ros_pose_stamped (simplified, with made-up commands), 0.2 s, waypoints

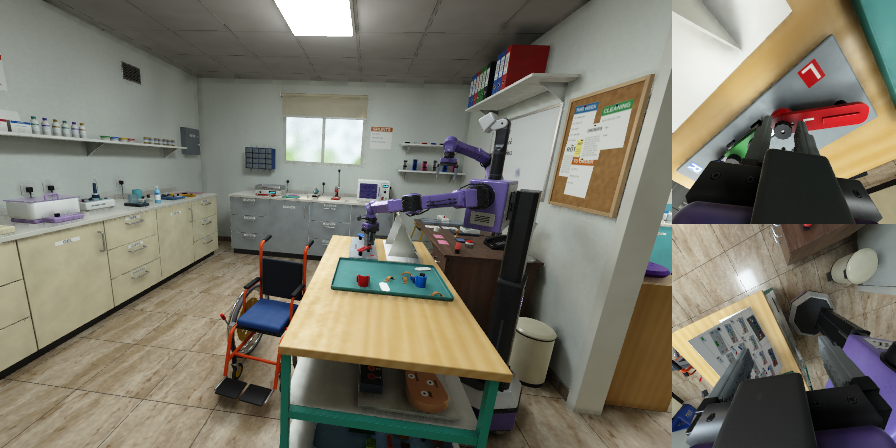R 361 -200 461, 0 0 -100, -94 -35 0, 94. L 595 284 67, 0 0 -100, 29 96 0, 34. Base. Camera -232 1651 523, 61 -76 -22, -78 -63 5
right_pose: {position: {x: 0.3607, y: -0.2000, z: 0.4611}, orientation: {x: -0.820, y: 0.572, z: 0.000, w: 0.001}}
right_gripper: {position: 0.0940}
left_pose: {position: {x: 0.5946, y: 0.2841, z: 0.0669}, orientation: {x: 0.145, y: 0.989, z: -0.002, w: 0.002}}
left_gripper: {position: 0.0336}
base: {forward: 0.0000, left: 0.0000, turn_left: 0.000}

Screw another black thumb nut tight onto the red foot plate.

right_pose: {position: {x: 0.3609, y: -0.2001, z: 0.4611}, orientation: {x: -0.820, y: 0.572, z: 0.000, w: 0.001}}
left_pose: {position: {x: 0.5945, y: 0.2831, z: 0.0678}, orientation: {x: -0.190, y: 0.982, z: -0.001, w: 0.002}}
left_gripper: {position: 0.0386}
